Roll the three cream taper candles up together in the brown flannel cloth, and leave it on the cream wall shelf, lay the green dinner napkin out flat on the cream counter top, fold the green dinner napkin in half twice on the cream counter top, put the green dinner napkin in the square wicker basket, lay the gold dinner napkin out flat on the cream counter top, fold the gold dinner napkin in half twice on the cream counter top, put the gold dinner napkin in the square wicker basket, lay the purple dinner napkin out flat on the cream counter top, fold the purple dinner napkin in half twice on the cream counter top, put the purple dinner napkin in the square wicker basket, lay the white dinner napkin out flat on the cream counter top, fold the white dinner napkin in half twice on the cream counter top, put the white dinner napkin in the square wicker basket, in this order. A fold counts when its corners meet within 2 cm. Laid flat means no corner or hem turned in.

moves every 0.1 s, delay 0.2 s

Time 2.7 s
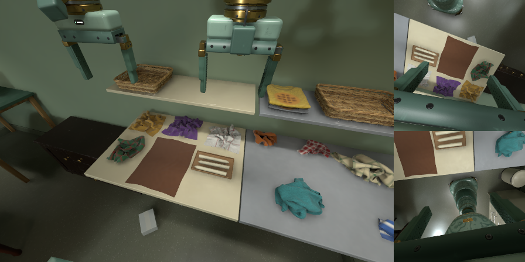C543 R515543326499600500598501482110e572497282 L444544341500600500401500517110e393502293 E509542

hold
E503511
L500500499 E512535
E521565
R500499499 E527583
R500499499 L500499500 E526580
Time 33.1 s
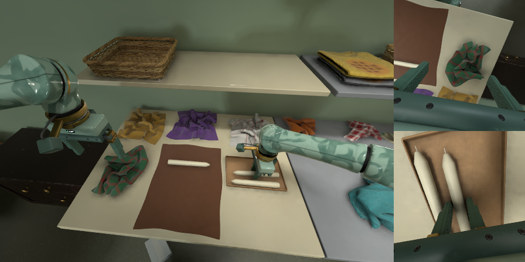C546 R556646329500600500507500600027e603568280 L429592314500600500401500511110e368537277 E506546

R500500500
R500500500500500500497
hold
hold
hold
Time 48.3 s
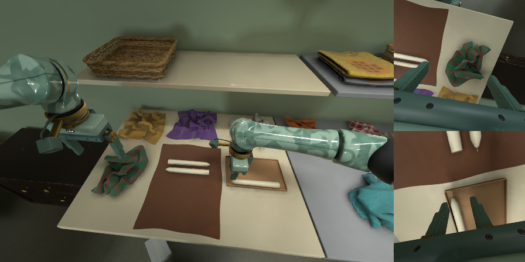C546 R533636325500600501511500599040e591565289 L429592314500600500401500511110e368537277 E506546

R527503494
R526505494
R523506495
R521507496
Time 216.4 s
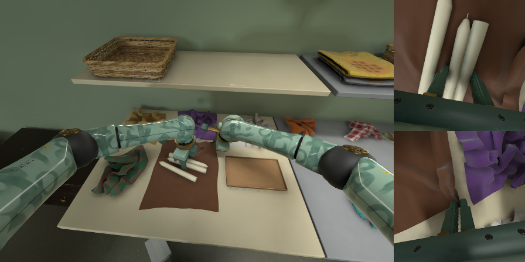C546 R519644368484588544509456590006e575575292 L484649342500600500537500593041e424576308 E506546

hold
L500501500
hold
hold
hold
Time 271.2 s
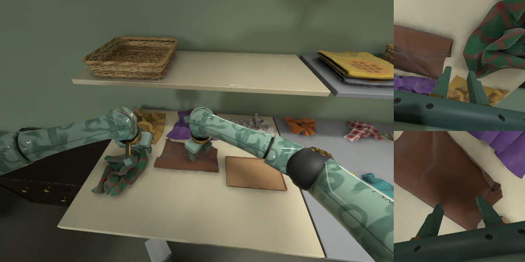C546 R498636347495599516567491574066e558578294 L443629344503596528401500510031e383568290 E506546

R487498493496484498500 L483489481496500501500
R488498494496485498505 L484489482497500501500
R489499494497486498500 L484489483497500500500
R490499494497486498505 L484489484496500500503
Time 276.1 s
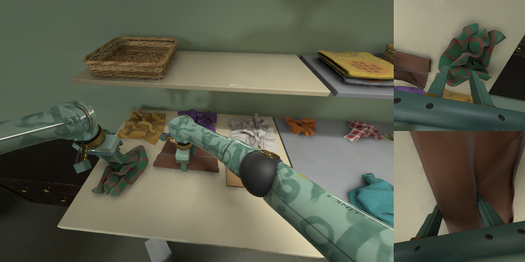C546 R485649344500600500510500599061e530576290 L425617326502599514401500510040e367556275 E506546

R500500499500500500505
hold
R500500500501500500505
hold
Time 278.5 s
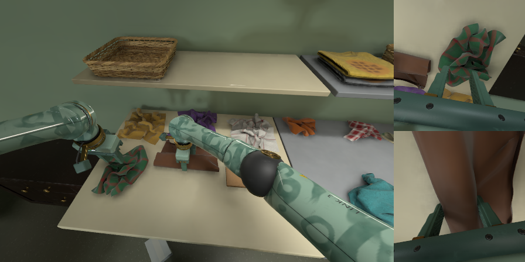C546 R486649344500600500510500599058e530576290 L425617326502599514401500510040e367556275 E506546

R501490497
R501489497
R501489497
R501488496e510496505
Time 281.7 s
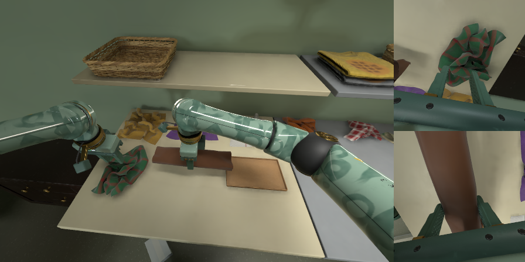C546 R493620329501600505511495599058e558569297 L425617326502599514401500510040e367556275 E506546

hold
R500499499
hold
hold
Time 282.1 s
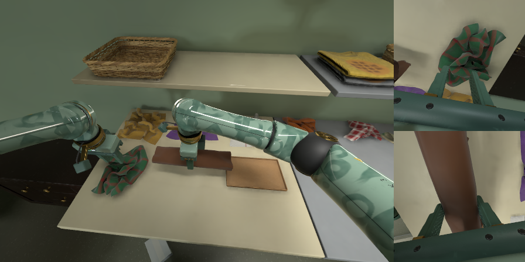C546 R492620329501600505511495599057e558569297 L425617326502599514401500510040e367556275 E506546

hold
R500500500500500500496
hold
R500500499500500500496
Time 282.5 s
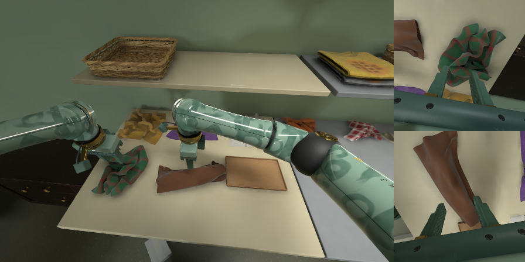C546 R492620329501600505511495599053e558569297 L425617326502599514401500510040e367556275 E506546

hold
R501500499501500500496
hold
R500499500500500500496
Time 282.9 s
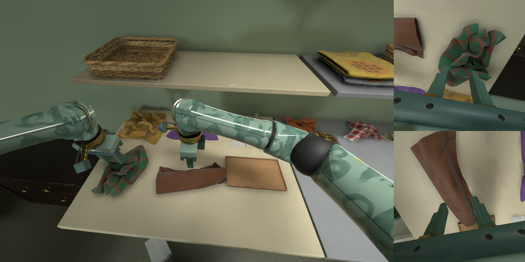C546 R492620329501600505511495599041e558569297 L425617326502599514401500510040e367556275 E506546

R500499500
R500499500500500500496
hold
R500500499500500500496
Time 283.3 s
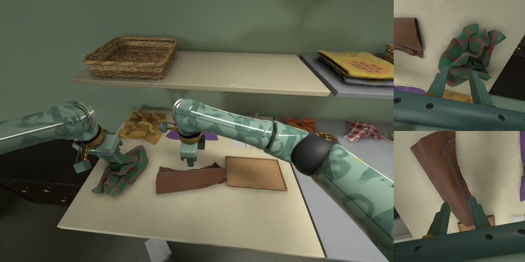C546 R493620329501600505511495599033e558569297 L425617326502599514401500510040e367556275 E506546

hold
R500500499500500500496
R500499500
R500499500500500500496
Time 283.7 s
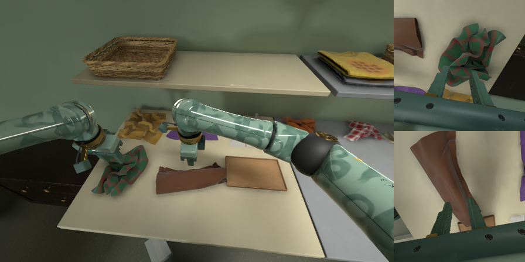C546 R492620329501600505511495599025e558569297 L425617326502599514401500510040e367556275 E506546

hold
R500500499500500500496
hold
R501500500500500500496
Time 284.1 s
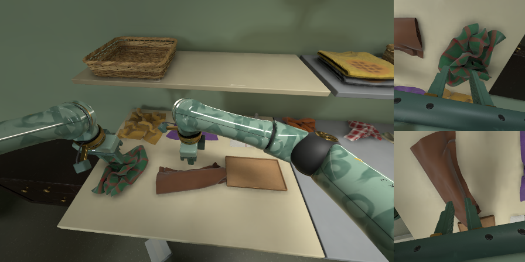C546 R492620329501600505511495599017e558569297 L425617326502599514401500510040e367556275 E506546

hold
R500499500500500500497
hold
R500499499500500500497
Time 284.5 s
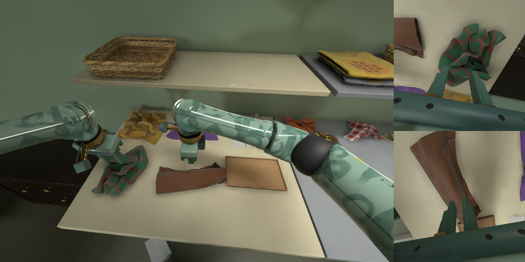C546 R493620329501600505511495599009e558569297 L425617326502599514401500510040e367556275 E506546

hold
R500500500500500500497
R500500500
hold
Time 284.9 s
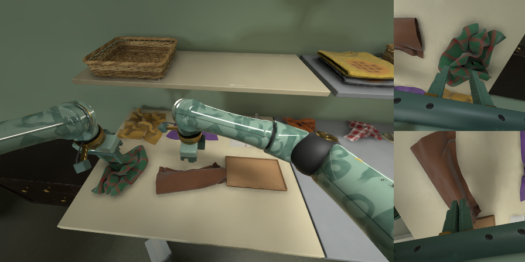C546 R493620329501600505511495599000e558569297 L425617326502599514401500510040e367556275 E506546

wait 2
R502500499500499500510 L501500499500503501506
R503500499500499500520 L503500499499507501512
R505500499500499500500 L506501499499510501500
R507501499499498500510 L508501499499511502505
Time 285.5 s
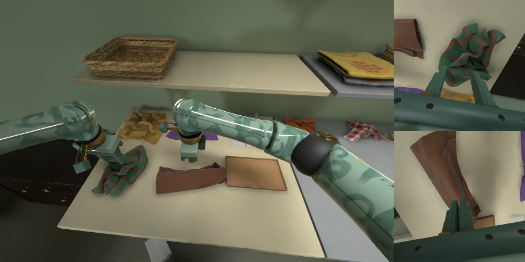C546 R493620329501600505510495599018e558569297 L426617325501599514401500514052e368556275 E506546

R510502499499498500500 L510502497499511502500
R512503499499498500510 L512502497499512502506
R512503499499498500500 L514503497499513502500
R513503498499498500510 L514503498499514502506
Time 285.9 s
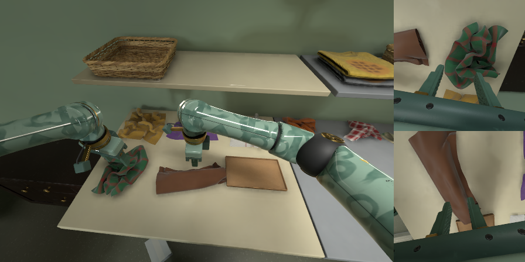C546 R497621329501600504507496600040e561570297 L429618325501599512405498530063e369557277 E506546

R514504498500498500500 L514504497498515501500
R514504499500498500510 L515504497498515501506
R514504499499498500500 L515504497499514502500
R513504499499498500510 L515504498499514502505
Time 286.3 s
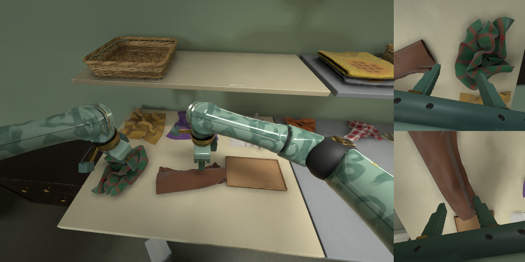C546 R502623328500600504504496600060e566571296 L435620324501600509413497550075e373559282 E506546

R512504499499497500500 L514504498499514502500
R512505499499498500504 L512504498499514502504
R510506498499498500500 L512506498499515501500e508502509
R510506499500498500504 L512508498499516501505e508504508
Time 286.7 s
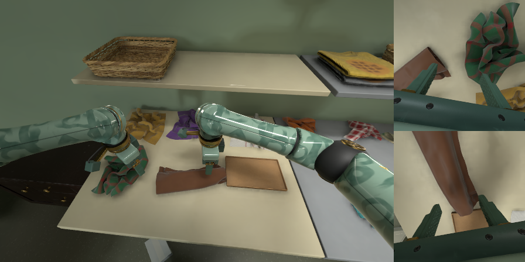C546 R508624328500600502501498600074e571573294 L441622323500600507426495567084e377562286 E506546

R510507499500497500500 L513509498499516501500
R511510499499498500505 L514511498498517500504
R511511499499498500500 L514513498498517500500
R510511499500497500504 L514514498499517501504
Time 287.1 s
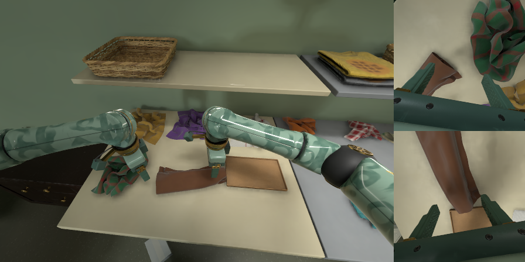C546 R512627327500600501497499600083e575575292 L447625322500600505444496583093e381564290 E506546

R509511499 L513513498499517501500
R509510499500498500504 L512513498498516500504
R508509500499498500500 L511511498499515500500
R507508499499498500504 L509509499499514500504
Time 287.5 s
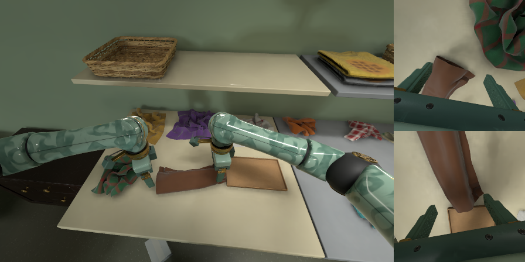C546 R516633327500600501494499600091e578578290 L453631321500600502468498595101e386569293 E506546

R504505499500498500500 L506507499499512500500
R502503499 L504505499499510500500
R501501500 L501502499500506501500
hold
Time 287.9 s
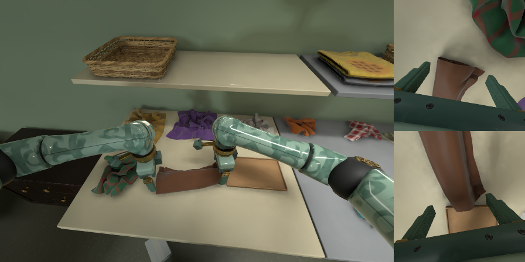C546 R519636327500600500491500600095e580580288 L456635321500600500487500599105e389572294 E506546

hold
R500500499
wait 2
R500502500 L503502500500500500503
R500504500500500500503 L505504500
R501507500 L508507499
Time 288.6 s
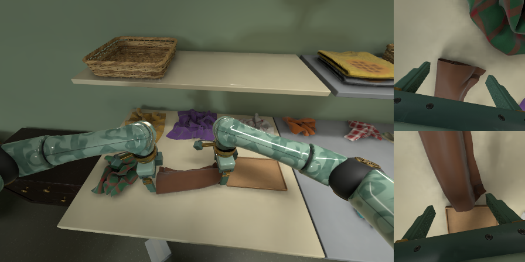C546 R519636327500600500491500600095e580580288 L456636321499600500491500600105e390572294 E506546

R501510500 L509510499
R500511501 L508511500
R500511501 L507511500
R500512500 L504512500
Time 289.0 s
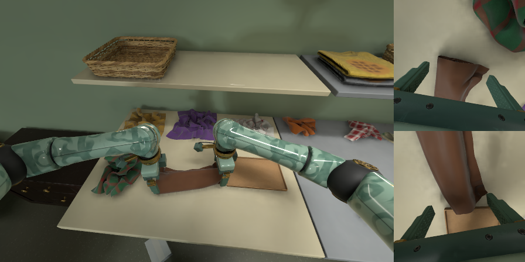C546 R519639327500600500491500600098e579582287 L459639321499600500491500600108e393575295 E506546

R500512499500500500503 L502513499
R500511499 L501513499
R500511500 L501513499
R500509500 L501510500
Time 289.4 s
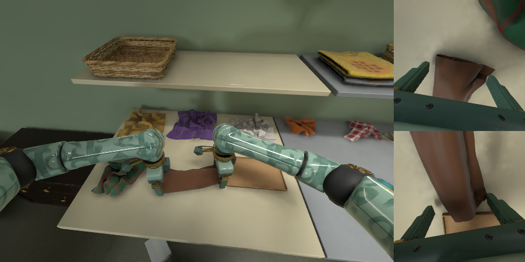C546 R519645327500600500491500600100e578584286 L461644321499600500491500600108e395578295 E506546

R500506500 L500507500
hold
hold
R500500499
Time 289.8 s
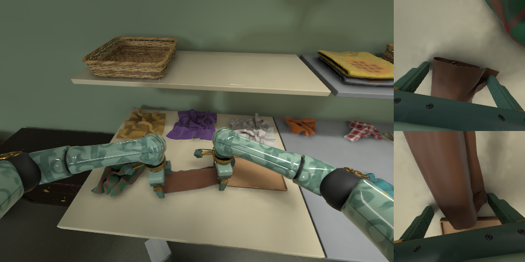C546 R519649328500600500491500600101e577586285 L461649321499600500491500600108e396580294 E506546

R500500499500500500488 L501500500500500499490
hold
hold
L500499499
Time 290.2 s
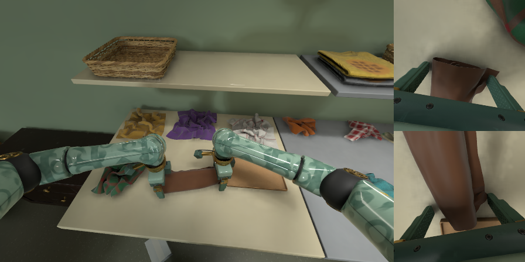C546 R519649327500600500491500600089e577586285 L462649321500600500491500600108e396580294 E506546

R500499500500500500490 L500499499500500500490
hold
L501500500500500500497
hold
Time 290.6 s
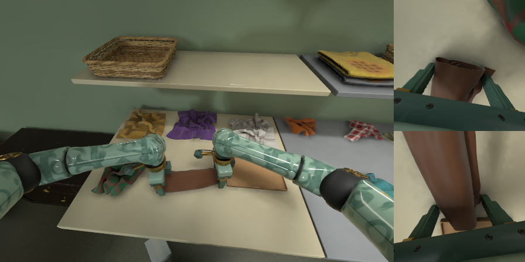C546 R519649327500600500491500600079e577586285 L462649321500600500491500600088e396580294 E506546

hold
hold
R499500499500500500489 L500499499500500500490
hold
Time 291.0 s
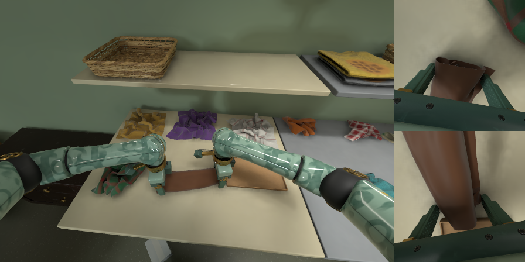C546 R519649327500600500491500600079e577586285 L462649321500600500491500600085e397580294 E506546

hold
hold
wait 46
R500499500500500500490 L501500500500500500490
R499499500 L501500500500500500490
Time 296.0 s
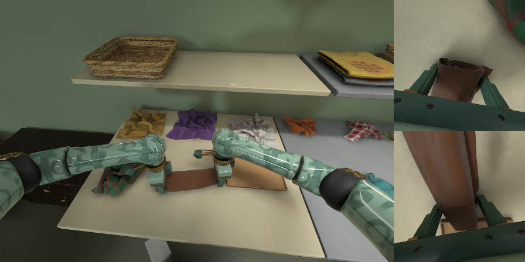C546 R519649327500600500491500600068e577586285 L462649321500600500491500600075e396580294 E506546

R499500500500500500497 L501499500500500500497
R500500499500500500490 L500499500
hold
R500499500500500500509
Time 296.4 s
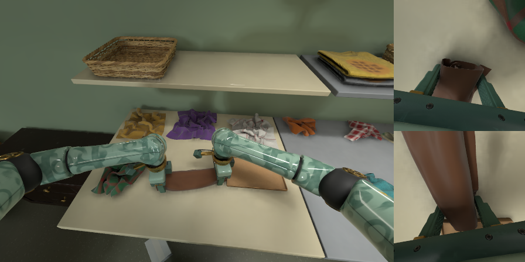C546 R519649327500600500491500600048e577586285 L462649321500600500491500600062e397580294 E506546

hold
hold
R500500499500500500490 L500500499500500500490
hold
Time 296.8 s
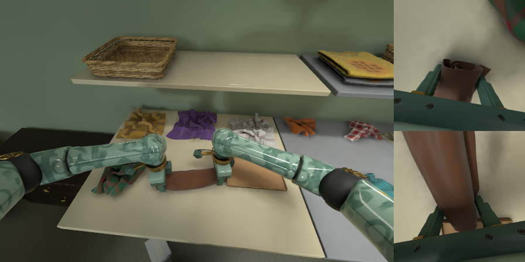C546 R519649327500600500491500600057e577586285 L462649321500600500491500600062e397580294 E506546

R500500499500500500497 L501500500500500500497
hold
hold
R499499500501500500490 L500499500500500500490
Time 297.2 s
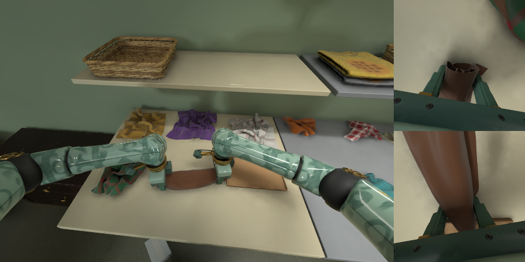C546 R519649327500600500491500600046e577586285 L462650321500600500491500600049e397581294 E506546

hold
R499500499500500500500
hold
hold
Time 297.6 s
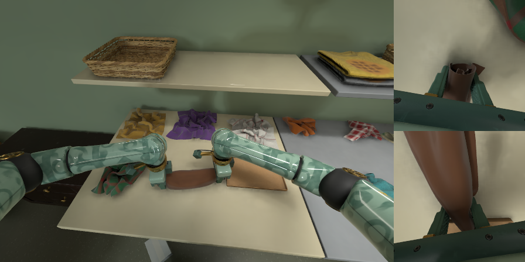C546 R519649327500600500491500600036e577586285 L462649321500600500491500600039e397580294 E506546

R500499500500500500490 L500500499501500500490
L501500499501500500490
L501499499500500500497
R499500500
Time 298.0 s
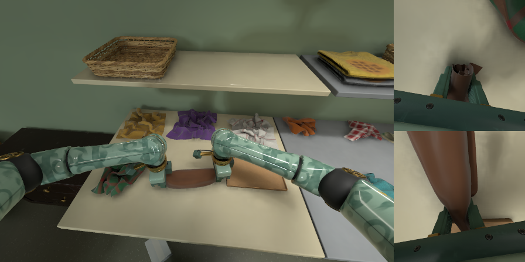C546 R518649327500600500491500600026e576586285 L462649321500600500491500600029e397581294 E506546

L500500500
hold
hold
R500500499500500500490 L500499500500500500490
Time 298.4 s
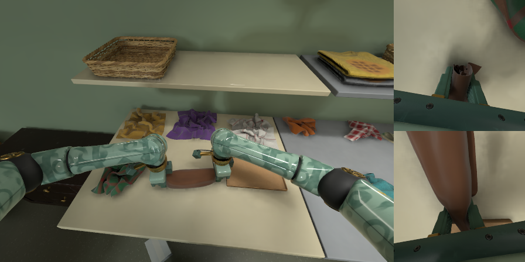C546 R518649327500600500491500600026e576586285 L463649321500600500491500600026e397581294 E506546

hold
R500499500500500500492 L500500500500500501497
hold
R500500500500500500503
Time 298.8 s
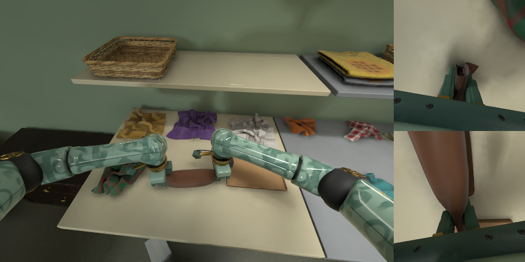C546 R518649327500600500491500600012e576586285 L463649321500600500491500600013e397581294 E506546

hold
R499500499500500500492 L501500499500500499493
L501500499500500499493
L500500499500500500503
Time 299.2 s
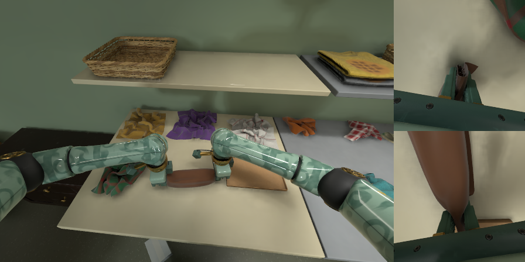C546 R518649327500600500491500600013e576586285 L463649321500600500491500600006e398581295 E506546

hold
R500500500 L501500500500500500495
hold
hold
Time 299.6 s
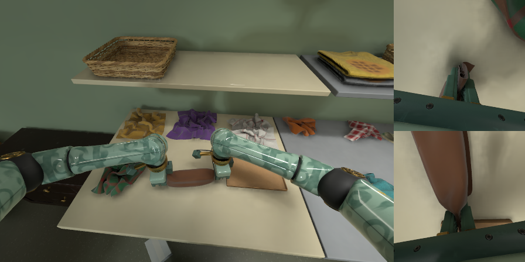C546 R518649327500600500491500600007e576586285 L463649321500600500491500600008e397581295 E506546

hold
hold
hold
R499500500
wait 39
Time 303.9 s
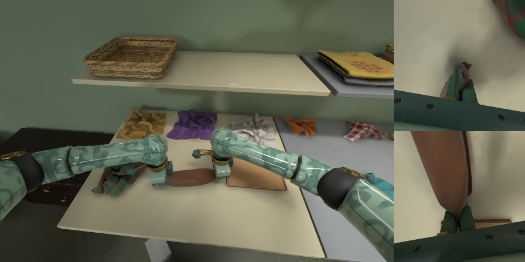C546 R518649327500600500491500600007e576586286 L463649321500600500491500600005e397581295 E506546

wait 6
R500498499 L500498500
R500496499 L500496500
R500494500 L500494499
R500491500 L500491499
R500489500 L500488500
R500488500 L500487500
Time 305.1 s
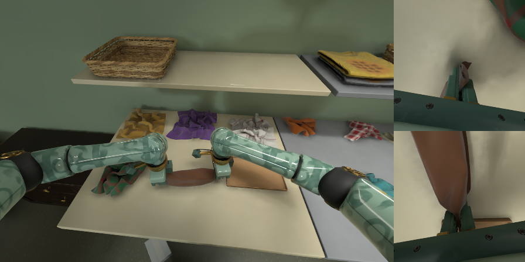C546 R518647327500600500491500600007e576585286 L463648321500600500491500600005e397580295 E506546

R500489499 L500488500
R500490500 L500490499
R500492500 L500492499
R500495500 L500494500
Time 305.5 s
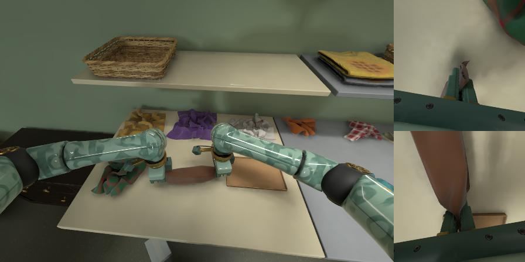C546 R518643327500600500491500600007e577583287 L463643321500600500491500600005e396577296 E506546

R500497499
Re499503498
hold
hold
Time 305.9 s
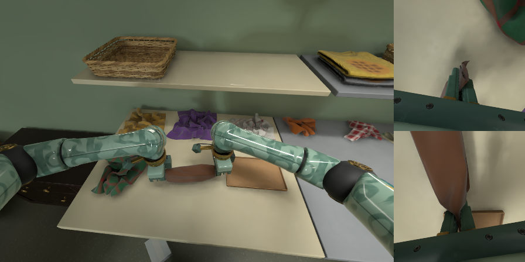C546 R518641327500600500491500600007e578582287 L463641321500600500491500600005e396576296 E506546

hold
hold
R500498500 L501497499
R500495500501500500500 L501494499501500500500
R501491500502500500500 L501491500
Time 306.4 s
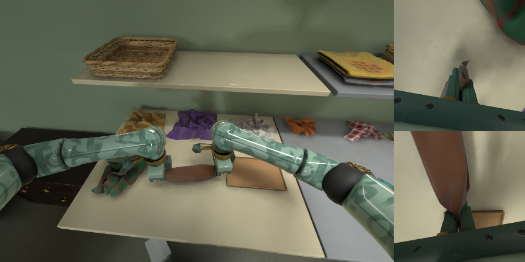C546 R518641327500600500491500600007e577583287 L463641321500600500491500600005e396576296 E506546

R502488500 L502488500502500500500
R503484500501500500500 L502484501
R503481500502500501500 L503481500501500500500
R504478500 L503479500501500501500
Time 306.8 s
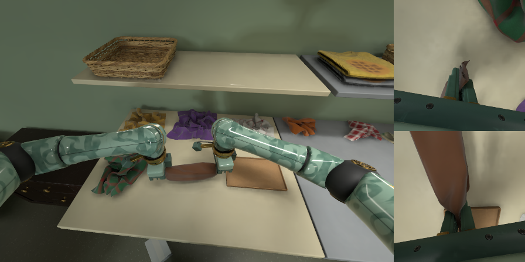C546 R519637328500600502491498600007e579582287 L464637321500600502491498600005e396575297 E506546

R504477499501500500500 L504477500502500501500
R504475500502500500500 L504474500502500500500
R505473500 L504473501502500500500
R505472500502500500500 L504473501502500500500
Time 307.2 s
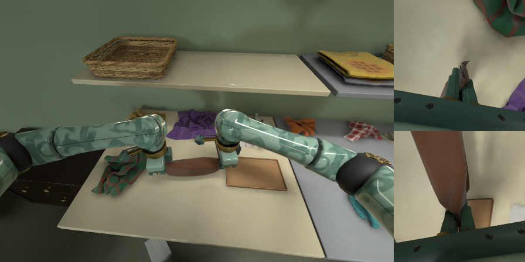C546 R520627328499600505491495599007e582577289 L465627321499600505491495599005e396570300 E506546

R505472501502500500500 L505472500502500500500
R505472500502500500500 L505472500502500501500
R506472500 L505473501
R506474500501500500500 L505474501502500500500e505486506
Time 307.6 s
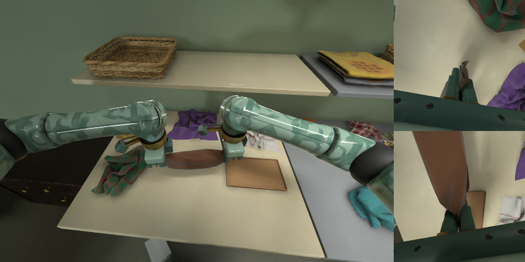C546 R522615328499600508491492599007e586569291 L467615322500600508491492599005e397563303 E506546

R505475500502500500500 L505474501502500500500
R505475501502500500500 L505474501502500500500
R506474501502500500500e505485501 L506474502502500501500
R507472502502500500500e506485500 L507473502502500501500
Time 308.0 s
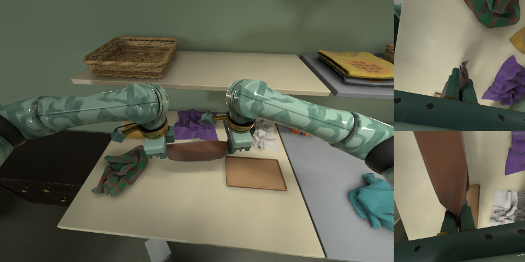C546 R524604328499599511491489599007e589561292 L469604323499599511491489599005e399556305 E506546

R507471503502500500500 L507472503503500500500
R507470504503500501500 L507470504503500500500
R508470505 L508469504503500500500
R509470505502500500500 L509469504
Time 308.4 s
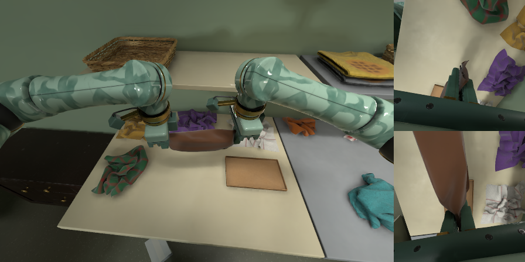C546 R527592329499599514491486599007e591554292 L472593324499599514491486599005e402547308 E506546

R509469506503500500500 L509469505502500500500
R509469506503500500500 L509469506503500501500e510480503
R509470507503500500500 L509470507503500501500
R509472508503500500500 L509472507503500500500
